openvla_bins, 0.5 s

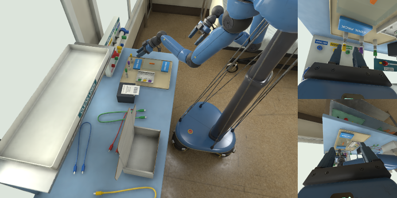R 315 -418 1286, -56 63 53, 35 76 -54, 78. L -77 -340 1372, -74 41 53, 1 79 -61, 36. Base. Camera 1860, 1 -58 -81

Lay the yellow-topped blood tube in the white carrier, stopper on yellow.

128 128 128 128 128 128 211 111 128 140 132 109 126 99 128 128 128
